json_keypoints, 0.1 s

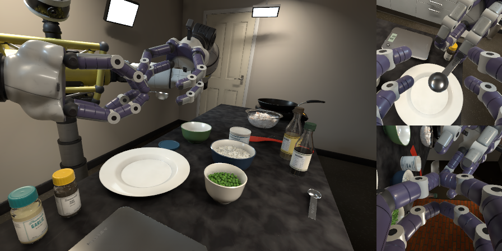R 827 108 262, 3 99 -13, 0 13 99, 0, tips 29 -10 233, 29 11 234, -29 10 233, -29 -9 233. L 810 195 275, 39 -78 -49, -81 -54 22, 96, tips 29 61 235, 29 -61 235, -29 -61 235, -29 62 235. Camera 1274 -78 337, -73 60 -33, 61 79 6
{"right": {"points": [823.4, -10.8, 278.1, 826.8, 106.7, 252.2, 826.8, 109.4, 272.0], "thumb": [29.3, -9.8, 233.3], "index": [29.5, 10.8, 233.5], "middle": [-29.5, 9.7, 232.9], "ring": [-29.5, -9.4, 233.1]}, "left": {"points": [763.3, 288.3, 334.2, 762.8, 163.3, 287.9, 857.1, 226.3, 262.6], "thumb": [29.5, 61.2, 234.9], "index": [29.5, -60.7, 234.8], "middle": [-29.5, -61.3, 234.7], "ring": [-29.5, 61.7, 234.8]}}

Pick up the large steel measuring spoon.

{"right": {"points": [823.4, -10.7, 278.1, 826.7, 106.8, 252.2, 826.7, 109.5, 272.1], "thumb": [29.2, 9.7, 223.4], "index": [27.5, -19.2, 218.5], "middle": [-29.5, -18.1, 218.0], "ring": [-29.5, 19.3, 218.2]}, "left": {"points": [763.2, 288.1, 334.2, 761.5, 162.3, 288.2, 858.3, 227.0, 262.3], "thumb": [29.5, 62.7, 234.4], "index": [29.5, -62.8, 234.7], "middle": [-29.5, -61.9, 234.5], "ring": [-29.5, 62.0, 234.6]}}
